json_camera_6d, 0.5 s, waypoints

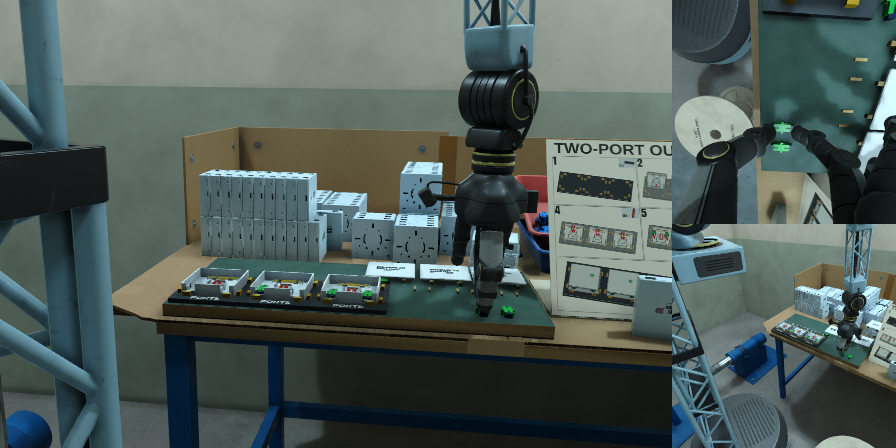R 218 98 894, -2 98 21, 13 -21 97, 20, tips 0 -23 176, 30 125 156, 0 20 178, -30 125 157. Base. Camera 339, 1 -98 -21
{"arm": {"position": [0.218, 0.098, 0.894], "rotation": [-0.992, -0.047, 0.118, 0.125, -0.210, 0.970], "gripper": 0.020, "thumb": [0.000, -0.023, 0.176], "index": [0.030, 0.125, 0.156], "middle": [0.000, 0.020, 0.178], "ring": [-0.030, 0.125, 0.157]}, "base": [0.000, 0.000, 0.000]}

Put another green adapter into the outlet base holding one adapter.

{"arm": {"position": [0.218, 0.104, 0.895], "rotation": [-0.992, -0.047, 0.118, 0.125, -0.211, 0.969], "gripper": 0.020, "thumb": [0.000, -0.023, 0.176], "index": [0.030, 0.125, 0.156], "middle": [0.000, 0.020, 0.178], "ring": [-0.030, 0.125, 0.157]}, "base": [0.000, 0.000, 0.000]}
